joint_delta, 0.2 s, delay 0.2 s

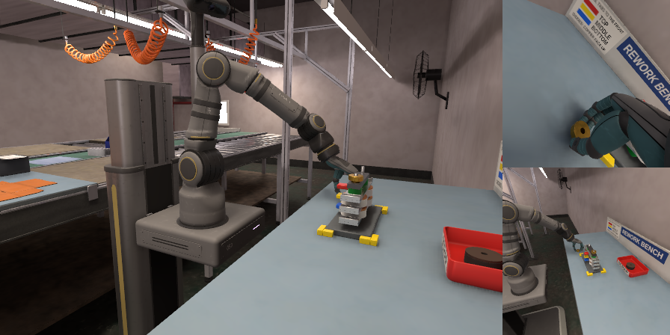R joints 7 1 40 124 -43 29 66, 427 183 15, 0 0 -100, 100 0 0, 23, tips 13 21 104, 18 57 105, 4 56 105. Torso joints 424. Base. Camera 582 -698 258, -45 87 -19, 89 46 0

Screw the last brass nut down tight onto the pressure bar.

R504409448449720561262485t501513497i500491498m500495498
